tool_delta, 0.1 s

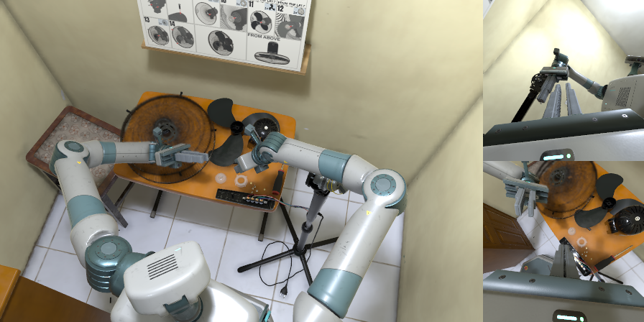R -48 1354 628, -42 89 16, 81 29 51, 1. L -168 1309 648, 79 -50 -35, -61 -55 -57, 13. Base. Camera 2259, -3 90 44, 100 3 0

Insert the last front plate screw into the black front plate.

R513474428521526500503 L500500515 B500500500
